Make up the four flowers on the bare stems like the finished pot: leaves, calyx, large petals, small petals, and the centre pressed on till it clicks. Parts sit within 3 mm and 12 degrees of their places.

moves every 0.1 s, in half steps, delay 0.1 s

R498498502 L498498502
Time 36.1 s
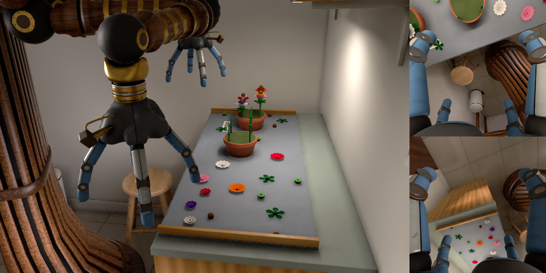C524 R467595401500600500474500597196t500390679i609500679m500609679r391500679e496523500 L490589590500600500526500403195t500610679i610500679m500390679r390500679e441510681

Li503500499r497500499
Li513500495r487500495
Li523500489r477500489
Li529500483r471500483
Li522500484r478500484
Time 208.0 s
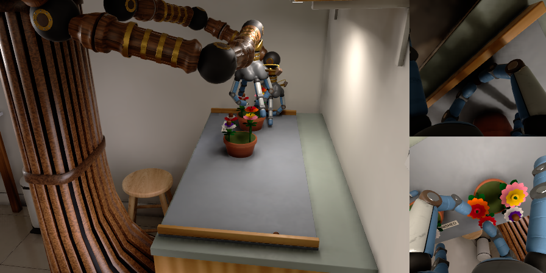C524 R543618584500600499403500478040t500470662i634500668m500529663r365500667e506555487 L578666676500600500599500487014t500516663i646500658m500483663r355500658e488548701

R489472405i508500493r494500494 Li492500507m500505497r508500506
R488482397498500502500r496500496e480506420 L498488498i492500506r508500506
R488490397498502502500r495500496 L498476498i492500506r508500505
R488498397498504502500r495500496e475490417 L500456500r508500505
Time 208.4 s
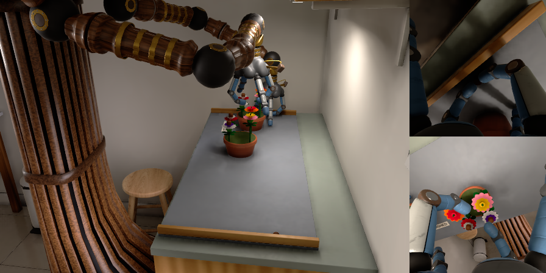C524 R541612565501600499403501477043t500469662i644500659m500531663r359500662e503554469 L578666675500600500599500487012t500516663i636500666m500484662r365500665e488547702

R490506397498506502500i501500499r496500496e475470415 L502434500500498500500i495500503r508500505e499474506
R492512395498508502500 L499414496500494500500
R492516395498508502500r498500498 L491400491500488500500i498500501r506500503
R494520396498510502500r497500497 L482398483500480500500i496500502r505500503
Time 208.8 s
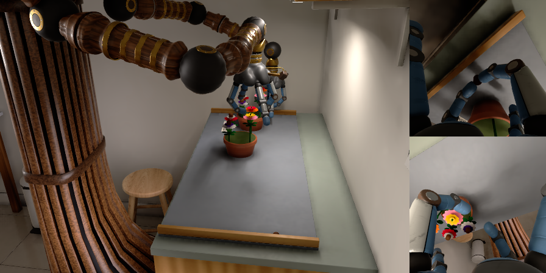C524 R539613543500600498402500481043t500469662i646500658m500531663r357500660e496551449 L578652675500600500599500489012t500516663i628500671m500484662r374500672e486540705

R496524398498512502500 L471402477500474502500
R496528400498512502500r496500496 L461408467500472502500
R497530402498514500500 L454416458500474502500i496500502
R497534404498516500500r497500497 L450424447500484502500
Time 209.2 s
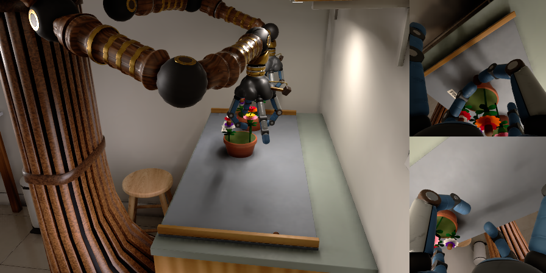C524 R539620517499600497400499491043t500469662i646500658m500531663r358500661e482554429 L572629669501600501599499510012t500516663i625500673m500484662r379500674e480522711

R499538403498516500500e449522453 L451428439498494502500
R501540403498516500500e448524457 L454432434498504502500
R501542405498516500500r497500497 L457436428500510502500
R503542407498514500500 L460442421500510502500
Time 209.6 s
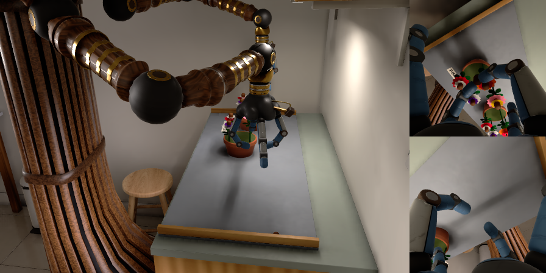C524 R539628499499600497400499502043t500469662i646500657m500531663r359500662e472558421 L562615658501600500599499514012t500516663i622500674m500484662r379500674e477514712

R503544407496514499500r497500497 L463448413498508502500
R505548408496514497500r497500497 L466458407498500502500e530484476
R506550410498512498500r497500497 L469466404500492502500e539488470
R508550412498510498500r494500494 L473476403500484502500
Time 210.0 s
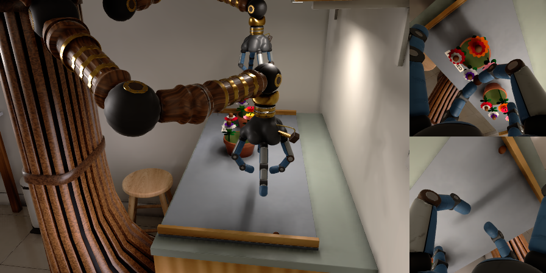C524 R540638478499600495401499513043t500469662i646500657m500531663r360500663e461561413 L554604640501600500600499510012t500516663i622500674m500484662r379500674e480506709

R508552412498508500500 L476484399500478502500
R512554413498506500500 L478494397498480500500
R513554419 L480502398498484500500
R511550431498502498500 L480510400
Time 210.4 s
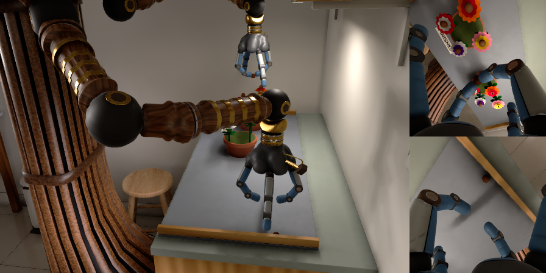C524 R542650458498600495402499519043t500469662i646500657m500531663r360500663e454564410 L549600618501600500597499524012t500516663i622500674m500484662r379500674e490503700

R511542445 L481518402
R506530462e499516508 L485530406500508500500
R501520480498498500500e503514509 L485542415500516500500
R499508494 L488554435498516500500
